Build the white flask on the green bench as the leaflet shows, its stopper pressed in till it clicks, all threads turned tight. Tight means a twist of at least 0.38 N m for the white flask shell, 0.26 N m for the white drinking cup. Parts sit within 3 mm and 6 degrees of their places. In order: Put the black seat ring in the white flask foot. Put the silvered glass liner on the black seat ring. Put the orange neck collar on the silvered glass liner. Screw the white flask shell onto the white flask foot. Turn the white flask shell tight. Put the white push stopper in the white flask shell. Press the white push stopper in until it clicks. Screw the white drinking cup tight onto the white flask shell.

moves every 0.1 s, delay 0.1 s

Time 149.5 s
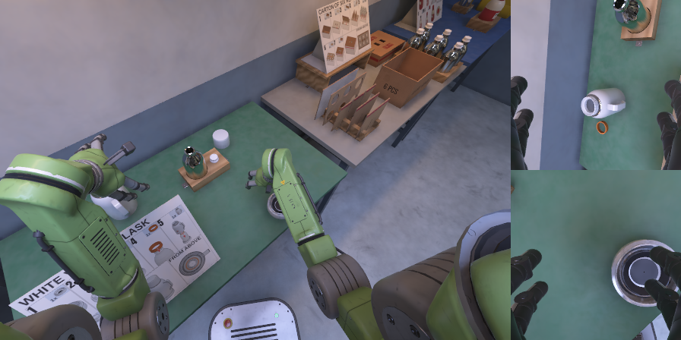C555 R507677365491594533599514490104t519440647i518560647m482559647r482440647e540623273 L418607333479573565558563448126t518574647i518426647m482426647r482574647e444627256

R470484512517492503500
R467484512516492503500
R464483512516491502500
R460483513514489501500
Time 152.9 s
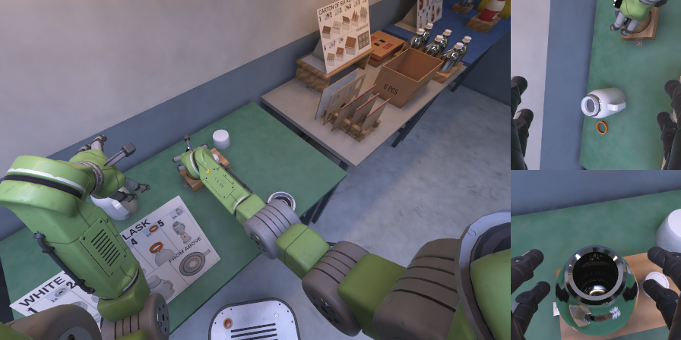C555 R436675395463568563586500551100t519442646i518558647m482558646r482443647e509614299 L418607333479573565558563448126t518574647i518426647m482426647r482574647e445627255

hold
Rm500492500r500510500
R501500499m500482501r500518501
Rm500482501r500518501
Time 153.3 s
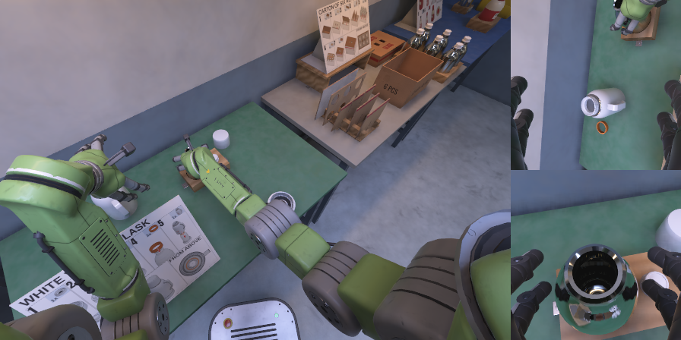C555 R436675395463568563586500551100t519442646i518558647m482554646r482447647e509614299 L418607333479573565558563448126t518574647i518426647m482426647r482574647e445627255

Rm500484500r500515500
Rm500482499r500518499
hold
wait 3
R501483499
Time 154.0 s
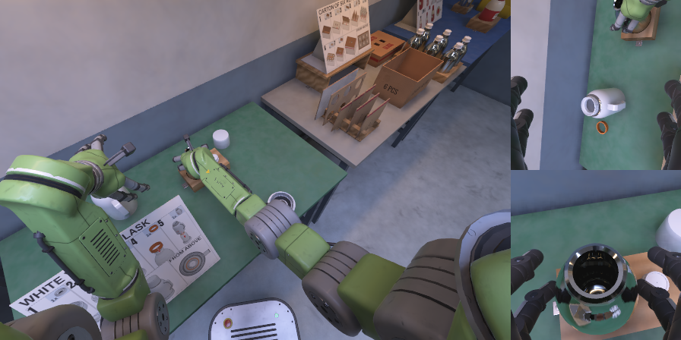C555 R436675395463568563586500551100t519442646i518558647m482547647r482453647e509614299 L418607333479573565558563448126t518574647i518426647m482426647r482574647e445627255

R502467499
R510459496500504500500
R521464490500509500500
R530476486501514500500
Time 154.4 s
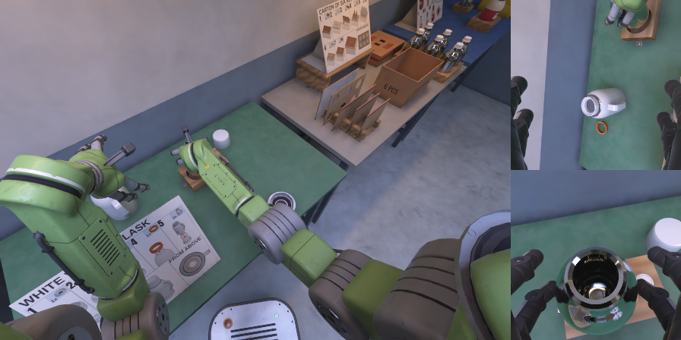C555 R440663394465568564588500548100t519442646i518558647m482547647r482453647e512614296 L418607333479573565558563448126t518574647i518426647m482426647r482574647e445627255

R536490484501517500500
R538498484500518500500
R539500484500519500500
R540501484500519500500
